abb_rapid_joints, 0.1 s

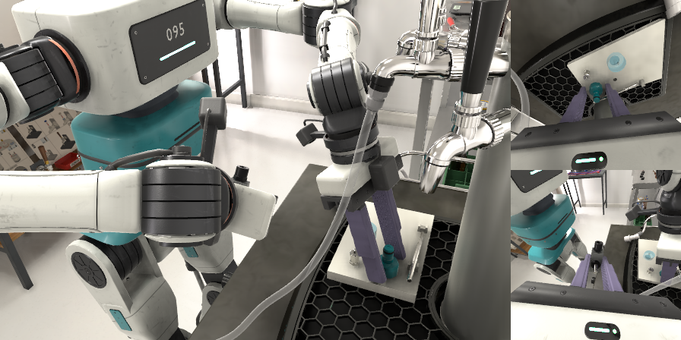R joints 108 67 -111 100 -30 81 -73, 365 -192 1057, -32 74 -59, 95 23 -23, 26. L joints 90 -8 -91 62 74 -78 59, 561 -120 956, 33 -8 -94, 22 97 0, 46. Torso joints 377. Base. Camera 652 -597 1417, -44 72 -54, 87 48 -7
T_ROB_R: MoveAbsJ [107.6,67.3,-110.7,99.9,-30.1,80.9,-73.3], vmax, fine, tool0;
T_ROB_R: g_MoveTo 25.7;
T_ROB_L: MoveAbsJ [90.4,-8.4,-91.2,61.7,74.0,-78.2,59.0], vmax, fine, tool0;
T_ROB_L: g_MoveTo 46.2;
Set_torso [377.3];
Set_base [0.0,0.0,0.0];

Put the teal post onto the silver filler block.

T_ROB_R: MoveAbsJ [107.6,67.4,-110.7,99.9,-30.0,80.9,-73.4], vmax, fine, tool0;
T_ROB_R: g_MoveTo 0.0;
T_ROB_L: MoveAbsJ [90.4,-8.5,-91.2,61.4,73.9,-78.1,58.9], vmax, fine, tool0;
T_ROB_L: g_MoveTo 6.2;
Set_base [-0.1,0.0,0.0];
